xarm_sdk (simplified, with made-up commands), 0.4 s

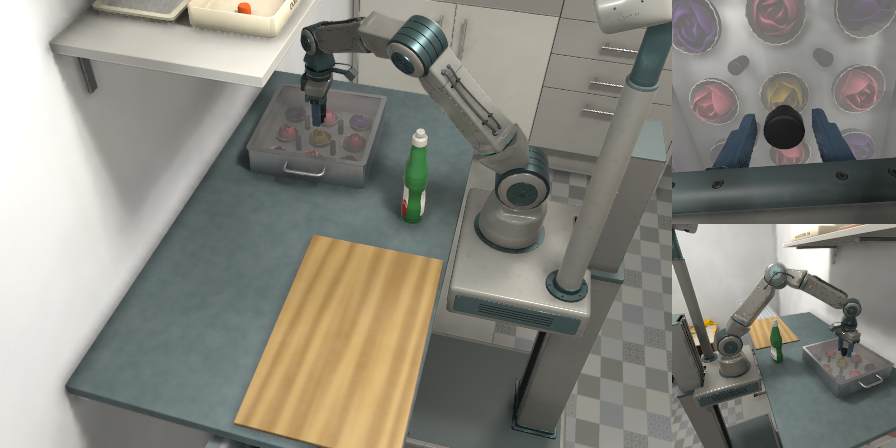R 587 -200 1078, 1 0 -100, -3 100 0, 52. Base. Camera 157 1192 2118, 19 -68 -70, -96 -26 0
arm.set_servo_cartesian([587.3, -200.3, 1078.3, -179.8, 0.7, -178.0])
arm.set_gripper_position(405)
base.move(0.0, 0.0, 0.0)

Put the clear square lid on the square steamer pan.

arm.set_servo_cartesian([586.8, -199.7, 1084.9, -179.6, 0.7, -178.1])
arm.set_gripper_position(450)
